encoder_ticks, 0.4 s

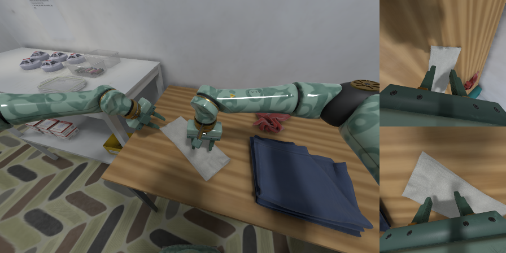R joints 104 20 -100 101 -121 97 -122, 480 -47 837, 0 0 -100, 11 99 0, 54. L joints 107 47 -108 102 -98 42 80, 589 133 861, 33 -53 -78, 51 -60 62, 34. Torso joints 218. Base. Head 0 47. Camera 200 0 1251, 68 0 -73, 0 -100 0
3233,2280,915,3201,674,3150,656,54,3268,2588,820,3213,934,2525,2958,34,218,0,0,2048,2049,2582

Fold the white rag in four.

3215,2233,931,3093,666,3163,777,54,3268,2588,820,3213,934,2525,2958,34,218,0,0,2048,2049,2582
